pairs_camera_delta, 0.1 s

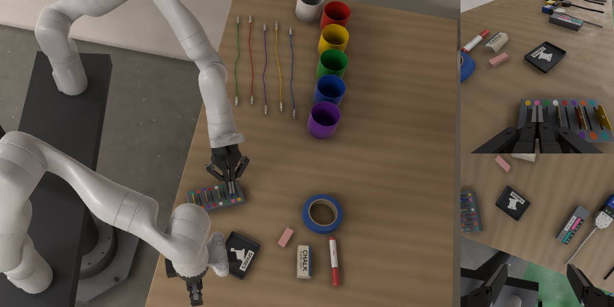R -83 278 1235, -1 44 90, 16 88 -44, 85. L 1 86 1530, 14 93 34, -97 20 -15, 0. Camera 1450, 4 -47 -88

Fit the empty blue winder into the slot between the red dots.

R: position x=+0 y=+0 z=+0 | L: position x=+0 y=+0 z=+0
